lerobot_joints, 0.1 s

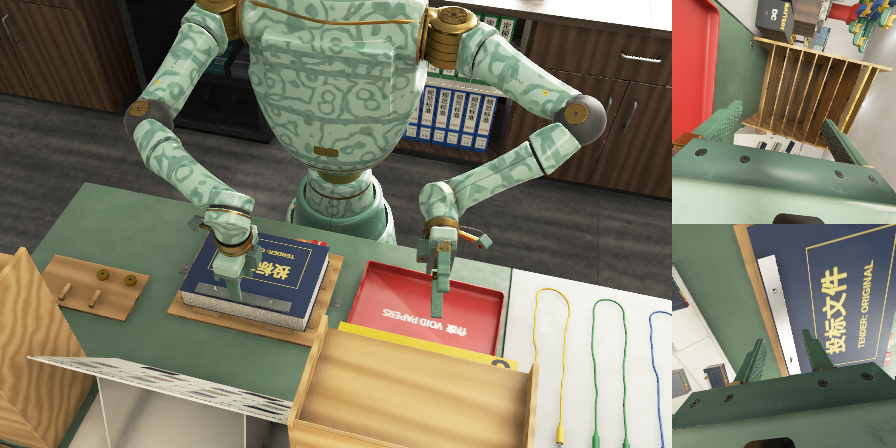R joints 82 16 -81 74 110 -110 4, 548 -78 110, 0 -1 -100, -100 4 0, 50. L joints 96 59 -129 124 5 -88 55, 545 304 170, 97 11 -21, 21 1 98, 110. Torso joints 324. Base. Camera 1249 269 1147, -65 -14 -75, -22 98 0
{"right_j1.pos": 82.0, "right_j2.pos": 16.3, "right_j3.pos": -81.1, "right_j4.pos": 74.1, "right_j5.pos": 109.5, "right_j6.pos": -110.1, "right_j7.pos": 4.5, "right_grip.pos": 45, "left_j1.pos": 96.0, "left_j2.pos": 59.0, "left_j3.pos": -129.4, "left_j4.pos": 123.6, "left_j5.pos": 4.6, "left_j6.pos": -88.4, "left_j7.pos": 55.4, "left_grip.pos": 100, "t1.pos": 324.1, "forward.pos": 0.0, "left.pos": 0.0, "turn_left.pos": 0.0}

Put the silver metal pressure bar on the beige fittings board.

{"right_j1.pos": 81.9, "right_j2.pos": 16.5, "right_j3.pos": -80.9, "right_j4.pos": 74.4, "right_j5.pos": 109.3, "right_j6.pos": -109.8, "right_j7.pos": 4.4, "right_grip.pos": 45, "left_j1.pos": 96.0, "left_j2.pos": 59.1, "left_j3.pos": -129.5, "left_j4.pos": 123.5, "left_j5.pos": 4.4, "left_j6.pos": -88.2, "left_j7.pos": 55.4, "left_grip.pos": 100, "t1.pos": 324.2, "forward.pos": 0.0, "left.pos": 0.1, "turn_left.pos": 0.0}
